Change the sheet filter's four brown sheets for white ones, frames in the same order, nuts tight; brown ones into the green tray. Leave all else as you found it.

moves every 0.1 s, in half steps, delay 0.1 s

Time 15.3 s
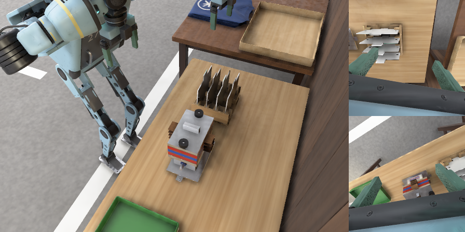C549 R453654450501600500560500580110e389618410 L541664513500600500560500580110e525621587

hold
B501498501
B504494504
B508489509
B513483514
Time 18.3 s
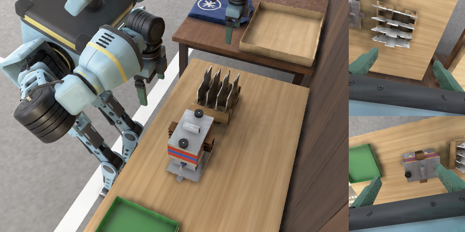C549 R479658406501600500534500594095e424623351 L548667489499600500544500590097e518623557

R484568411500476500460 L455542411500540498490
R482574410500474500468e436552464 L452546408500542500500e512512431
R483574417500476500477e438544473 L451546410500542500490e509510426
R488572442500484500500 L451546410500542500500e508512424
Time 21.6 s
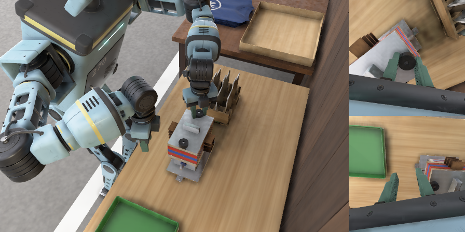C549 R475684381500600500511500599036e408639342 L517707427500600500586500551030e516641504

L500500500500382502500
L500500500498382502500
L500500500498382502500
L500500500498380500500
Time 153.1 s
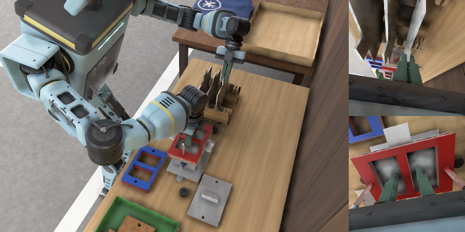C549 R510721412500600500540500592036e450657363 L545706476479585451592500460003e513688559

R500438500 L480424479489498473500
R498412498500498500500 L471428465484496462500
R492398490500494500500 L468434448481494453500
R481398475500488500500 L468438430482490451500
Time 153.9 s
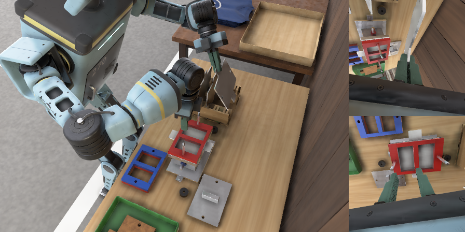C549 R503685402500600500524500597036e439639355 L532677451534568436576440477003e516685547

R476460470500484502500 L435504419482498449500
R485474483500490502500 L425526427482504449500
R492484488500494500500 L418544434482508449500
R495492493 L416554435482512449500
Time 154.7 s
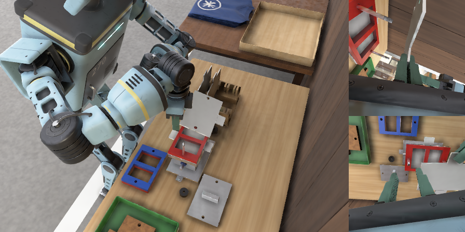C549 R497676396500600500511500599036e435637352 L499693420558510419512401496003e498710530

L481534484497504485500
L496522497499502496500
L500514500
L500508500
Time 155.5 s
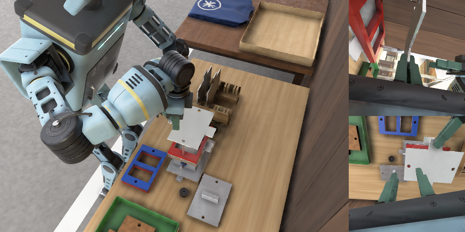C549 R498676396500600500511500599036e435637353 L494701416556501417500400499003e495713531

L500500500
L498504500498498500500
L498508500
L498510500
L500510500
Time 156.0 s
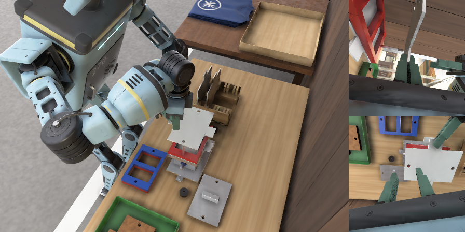C549 R498676396500600500511500599036e435637353 L494702416557500418500400500003e494713531

L500510500e504498501
L500510500e504498501
L502510500
R500500500 L500510500
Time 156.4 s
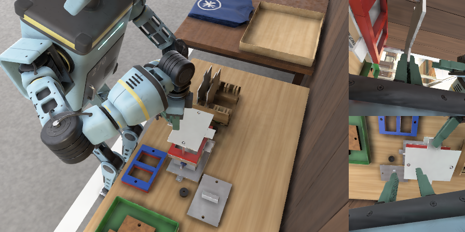C549 R498676396500600500511500599036e435637353 L494704416557500418500400500003e494713531

L500510500
L498508500
L500508500
L500510500
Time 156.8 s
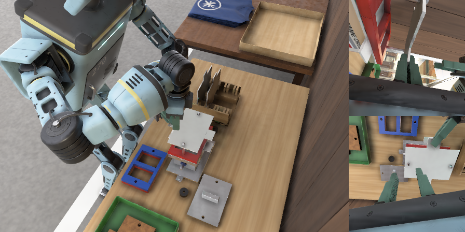C549 R498676396500600500511500599036e435637353 L494706416557500418500400500003e494714531

L500510500
L500508500
hold
hold
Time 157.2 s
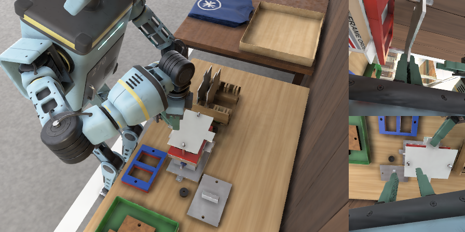C549 R498676396500600500511500599036e435637353 L494708416557500418500400500003e493715532

hold
R479526502500506500500 L500520500
R454556503500512500500 L500540500
R438576501500516500500 L500548500
R430584502500520500500 L500544500500502500500
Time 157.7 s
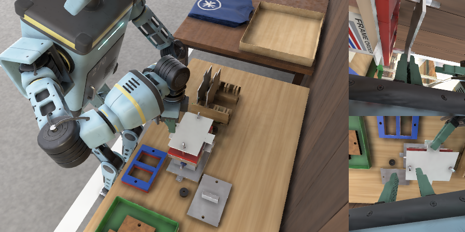C549 R491684396500600500517500599036e429642348 L494713416557500418500400500003e491717533

R428588503500520500500e446534474 L500530500
R428590503500520500500e447532479 L500514502500500500510e502500500
R432592504500520500500e452536484 L500504500500500500508
R438596503500518500500
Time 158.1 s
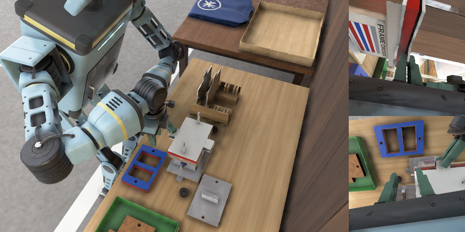C549 R476704396500600500532500595036e417650343 L494719416556500417500400500013e491717534

R455604501500512500500
R471606500500508500500 L497502504
R486596499 L485502523
R494576499 L474496544
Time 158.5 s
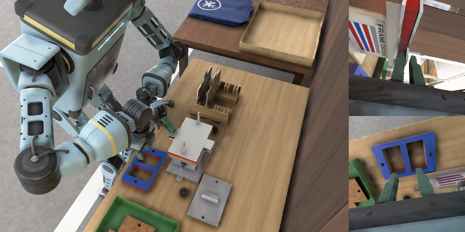C549 R467726397500600500540500592036e412660343 L493719417556500417500400500011e490718535

R498542502 L487462552502498502500
R500514502 L509428547503498507500e528478530
L541418539507494524500e546462516
L564424534514490542500e553454503
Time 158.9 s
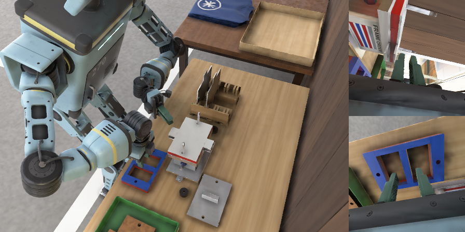C549 R467734397500600500540500592036e412663343 L494707428558508419509400497011e495714542

L573434530516488548500e555448493
L572442525518488553500e544454485
L573448530519488555500e525474481
L571454540521490557503e515482479
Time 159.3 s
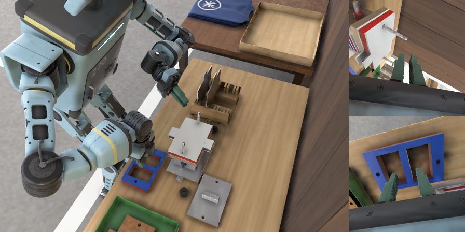C549 R467734397500600500540500592036e412663343 L509694434557536426542410489011e504705540

L566468557522494560500e523470499
L562480574520498559505
L554498591521504557500
L546512602519508555503
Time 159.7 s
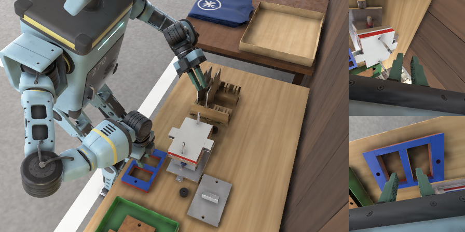C549 R467734397500600500540500592036e412663343 L524688451532571437579444476017e509697545

L541518607518510553500
L537520606516512550504
L537520606516512550500
L535524604516512550500e504464558
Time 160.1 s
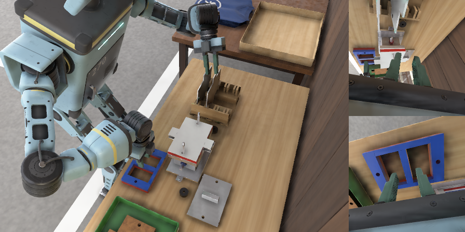C549 R467734397500600500540500592036e412663343 L532692471501583444591476466024e510692560

L527540575513508537500e498478547
L514558540506504518500
L503550513503502507500
L500520502
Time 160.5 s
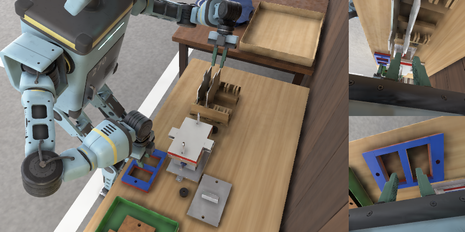C549 R467734397500600500540500592036e412663343 L537701485479585451592500460024e508691567

hold
hold
R500518500 L496516491
R500536498 L492530482
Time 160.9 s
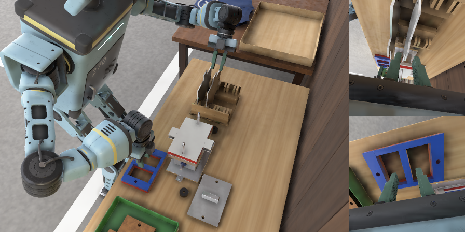C549 R467735397500600500540500592036e413663343 L537704484479585451592500460024e508692567

R500542498e507510504 L490534478
R500538498 L492530478
R500526500 L495524485
R500516500 L497512493
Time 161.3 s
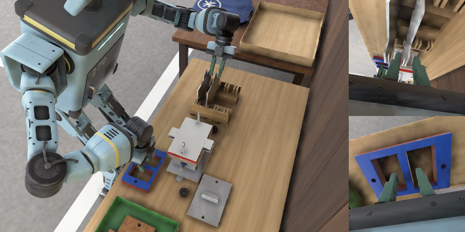C549 R467743397500600500540500592036e414666344 L535710480479585451592500460024e507695565

R500506500 L498504498
hold
hold
R500500500500500500464 L500500500500502500476
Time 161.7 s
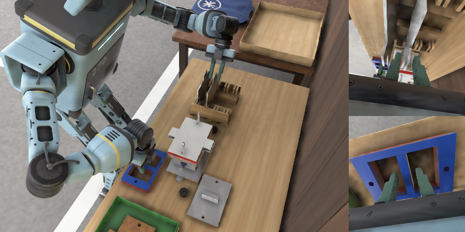C549 R467744397500600500540500592036e414666344 L535711480479585451592500460024e506695565

hold
hold
hold
hold
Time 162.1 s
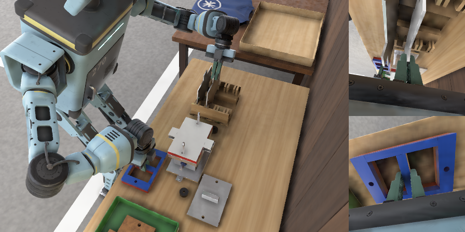C549 R467744397500600500540500592015e414666344 L535711480478585451591500460003e507695565

hold
R500468500
R500438500
R500422500
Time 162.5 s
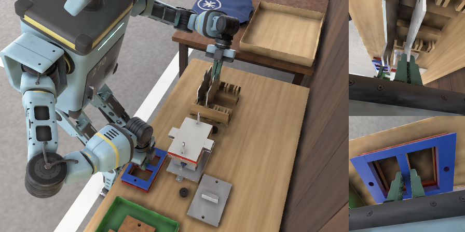C549 R467738397501600500540499592015e413664343 L535711480478585451591500459003e507695565

R500418502
R502416500
R502418500
R502418500
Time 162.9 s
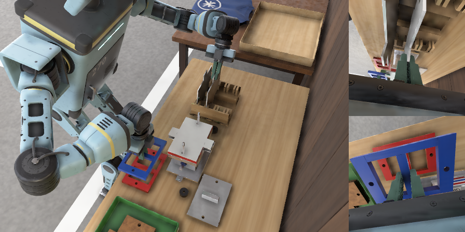C549 R467720397500600500540500592015e412657342 L535711480478585451591500460003e507695565

R506418501e508460502
R521418508e523458505
R542422515
R569440523
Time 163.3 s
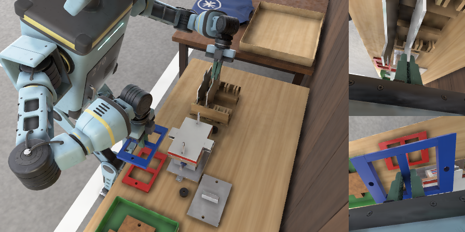C549 R471702398500600500540500592015e416648343 L535711480479585451591500460003e507695565

R590462531
R601482536
R607494537
R607500537e590494558
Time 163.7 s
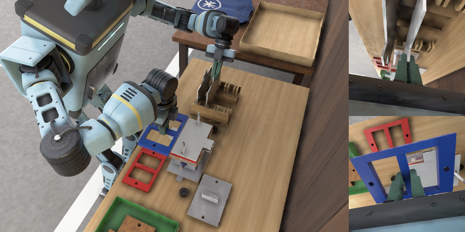C549 R495696407499600500540500592015e436646352 L535711480478585451591500460003e507695565

R601502534e578494557
R573506523e554498544
R540512513
R520512504
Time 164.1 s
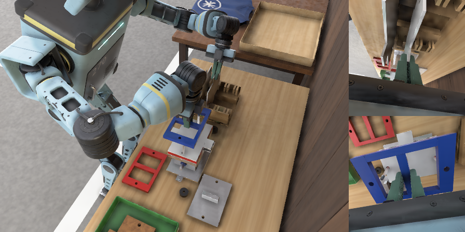C549 R508698412500600500540500592015e449646362 L535711480478585451591500460003e506695565

R510508502
R506504501
R504502501
hold
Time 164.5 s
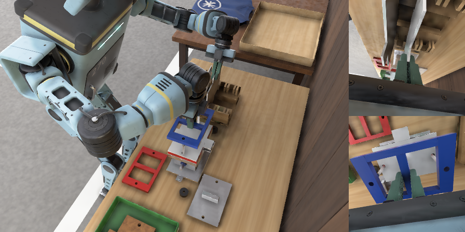C549 R510699412500600500540500592015e450646363 L535711480478585451591500460003e506695565

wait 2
R500500500
R498504500
R498506500
R500508500
R500508500
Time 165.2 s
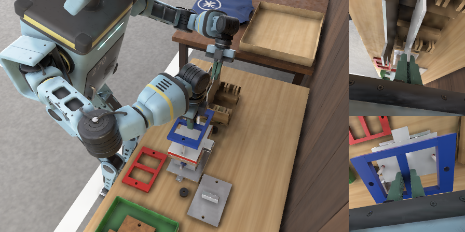C549 R510700412500600500540500592015e450647363 L535711480478585451591500460003e506695565

R500510500
R500510500
R500510500
R500510500
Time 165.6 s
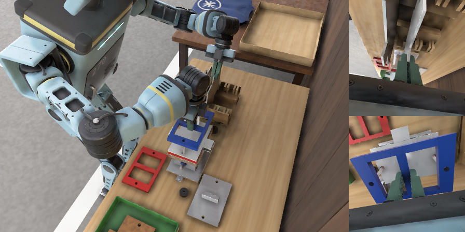C549 R510702412500600500540500592015e450648363 L535711480478585451591500460003e506695565

R500510500
R500508500
R500508500
R500510500
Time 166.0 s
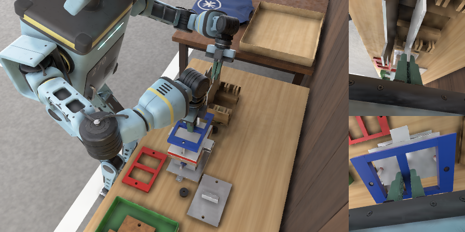C549 R510704412500600500540500592015e450649363 L535711480478585451591500460003e506695565

R500510500
R500506500
hold
hold
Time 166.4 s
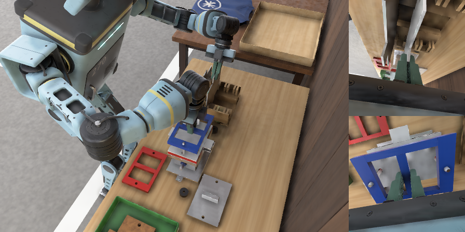C549 R510706412500600500540500592015e450650363 L535711480478585451591500460003e506695565

R498518500
R498538500
R500546500 L500500500
R502540500
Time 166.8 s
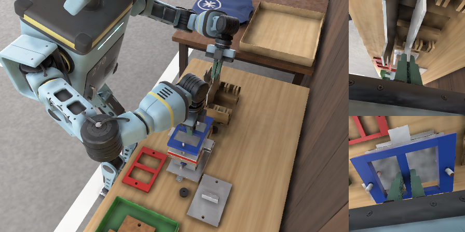C549 R510712412500600500540500592015e450654363 L535711480478585451591500460003e506695565

R500528500
R500514500500500500521
hold
hold
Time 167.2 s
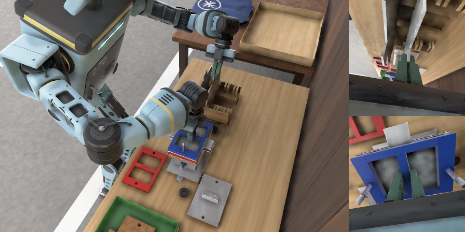C549 R510717412500600500540500592029e450656363 L535711480478585451591500460003e506695565

hold
L500494500
L500468500
R500494500 L498438500500500498500
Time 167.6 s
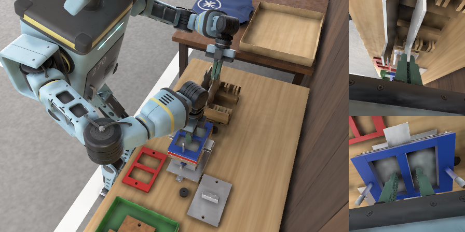C549 R510717412500600500540500592036e450656363 L535708480479585451591500460003e507694564

R500470500 L490424490495500487500
R498442500 L480422477487498473500
R496418497500498500500 L473428462484496460500
R491406492500494500500 L473434445481494453500
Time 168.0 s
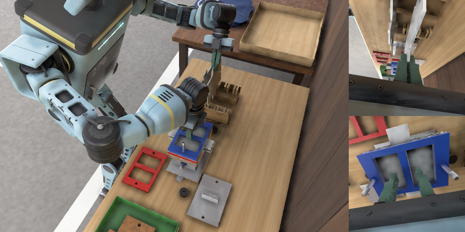C549 R510708412500600500540500592036e449650362 L532693476491584446591484461003e510690564

R484404478500488500500 L479438426482490451500
R473410462500482500500e467452475 L484440411483486454500
R462420449500474502500 L486444403483484454500
R456430446500470502500 L480454402483486454500
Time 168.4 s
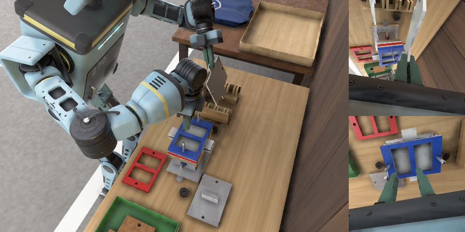C549 R505688406500600500529500596036e443641357 L528680460525573437581448473003e514689551

R464448456500476500500 L466476407482490451500
R478464469500484500500 L451500414482496449500
R485480483500490502500 L437528421482504447500
R492486490500494502500 L427546427482510447500
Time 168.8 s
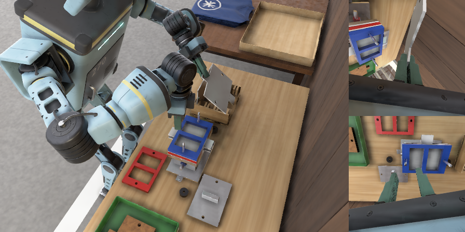C549 R498677397500600500513500599036e436638353 L517678437554546430553416486003e512694536

R495494495 L423556431482512449500
R499496496500498500500 L424558433482512449500
L428560434482512449500
L434558437484512452500
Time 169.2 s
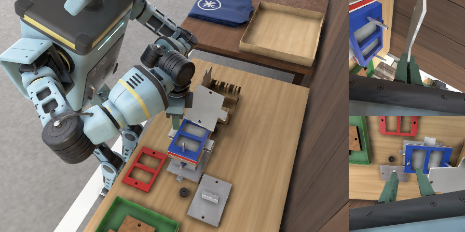C549 R498676396500600500511500599036e435637353 L502689424559518421521403493003e501708531

R500500500 L456546458491510467500
L481534484497504485500
L497522495499500496500
L500514498498500498500
